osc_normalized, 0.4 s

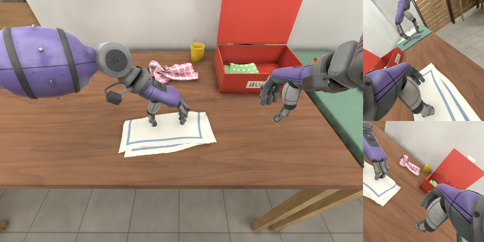R 489 -220 134, 0 0 -100, 98 18 0, 40, tips 15 19 125, 21 74 125, 4 74 125, -13 75 121. L 522 38 48, 0 -1 -100, -15 99 0, 66, tips 15 -6 125, 21 -87 125, 4 -87 125, -12 -88 122. Base. Head 0 49. Camera 191 0 426, 66 0 -75, 0 -100 0

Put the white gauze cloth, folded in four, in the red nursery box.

[0.003, -0.005, 0.002, 0.002, -0.002, 0.015, 0.17, 0.000, 0.000, 0.000, 0.000, 0.000, 0.000, 0.000, 0.000, 0.000, 0.000, 0.000, 0.000, -0.005, 0.004, -0.018, 0.000, 0.000, 0.000, -0.39, 0.000, 0.000, 0.000, 0.000, 0.000, 0.000, 0.000, 0.000, 0.000, 0.000, 0.000, 0.000, 0.000, 0.000, 0.000, 0.000, 0.000]
